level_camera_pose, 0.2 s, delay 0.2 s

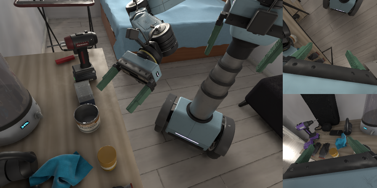R -38 305 262, -59 41 -70, -71 15 68, 110. L 239 195 310, 0 100 0, 89 0 -45, 110. Camera 1276, 7 74 67, 100 -9 0
R491576315441541430429515568110 L560549328500600500589500455110

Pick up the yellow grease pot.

R495574311441534427422502563110
